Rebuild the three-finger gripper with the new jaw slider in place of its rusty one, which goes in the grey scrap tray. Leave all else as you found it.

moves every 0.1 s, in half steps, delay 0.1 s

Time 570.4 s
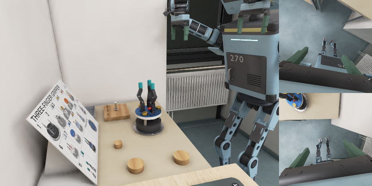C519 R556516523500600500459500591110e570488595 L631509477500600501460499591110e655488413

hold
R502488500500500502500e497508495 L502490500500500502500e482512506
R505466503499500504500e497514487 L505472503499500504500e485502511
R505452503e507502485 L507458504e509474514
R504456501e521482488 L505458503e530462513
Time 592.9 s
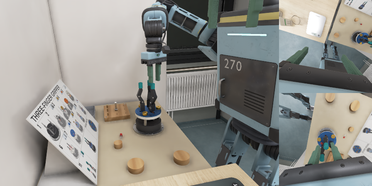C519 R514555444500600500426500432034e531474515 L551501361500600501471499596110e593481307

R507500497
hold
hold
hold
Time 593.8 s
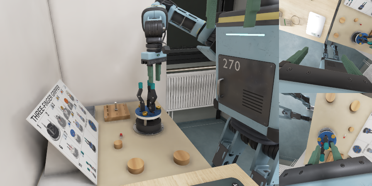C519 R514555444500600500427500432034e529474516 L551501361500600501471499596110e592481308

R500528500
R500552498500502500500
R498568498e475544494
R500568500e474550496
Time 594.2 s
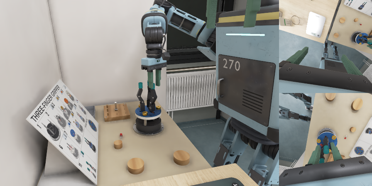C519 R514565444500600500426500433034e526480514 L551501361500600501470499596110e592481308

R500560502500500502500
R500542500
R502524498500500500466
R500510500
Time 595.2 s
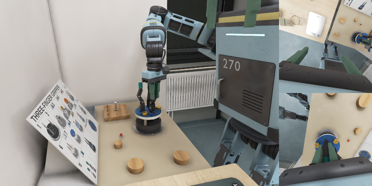C519 R514575444500600500426500433019e523485513 L550501361500600501471499596110e592482308

R500478500
R500470500
R500464498500498500500
R506456483500490500500
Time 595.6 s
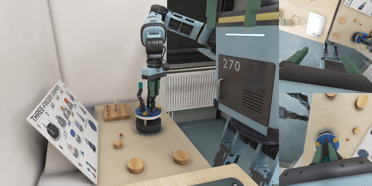C519 R514569444500600500426500433019e524483514 L551501361500600501471499596110e592481308

R510454467502480500500
R511460445502464500500
R503470431500450500500
R468488441500440500500
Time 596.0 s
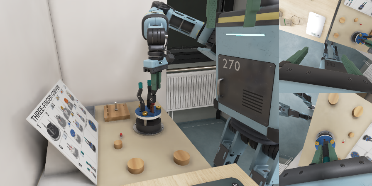C519 R516561435500600500441500419019e523480506 L551501361500600501471499596110e592481308

R430504466500434500500
R400516498500432500500
R388524524500428502500e485542505
R395526554500428502500e492540527
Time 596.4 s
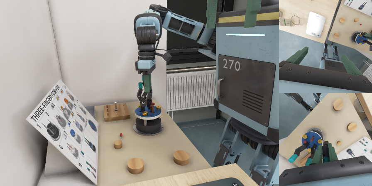C519 R500562430500600500487500401019e519488502 L550501361500600501470499596110e592482308

R408526580500428502500e498538547
R419524596500430502500e503534560
R428528607502432500500e505534561
R432524610502432500500e509530558
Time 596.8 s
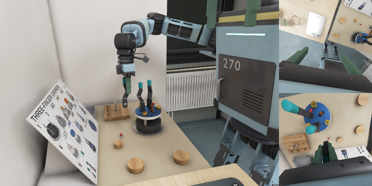C519 R482567444500600500533500406019e519494510 L551501361500600501471499596110e592481308

R434520608500432500500e513526552
R439520607500432500500
R440524609502432500500
R438522611502430500500
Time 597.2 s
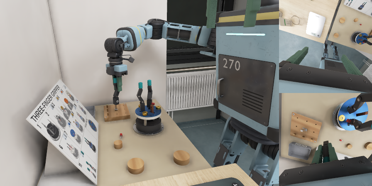C519 R466572470500600500579500439019e522502523 L551501361500600501471499596110e592481308

R440520611500430500500
R441520607500432500500
R441520604500434502500
R448524595502440500500
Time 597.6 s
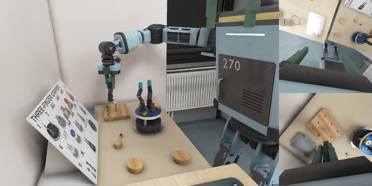C519 R453577494500600500599500485019e522509526 L551501361500600501471499596110e592481308

R455526580502450500500
R467534554502464500500
R478542534500476502500
R491538514500486502500
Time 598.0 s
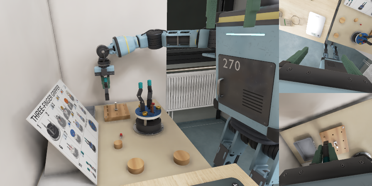C519 R445583510500600500598500518019e520516520 L550501361500600501471499596110e592481308

R497526503
R498512500
hold
hold
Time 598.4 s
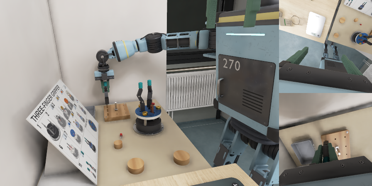C519 R444588511500600500598500522019e519519519 L551501361500600501471499596110e592481308

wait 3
R500500498
hold
R500500500
hold
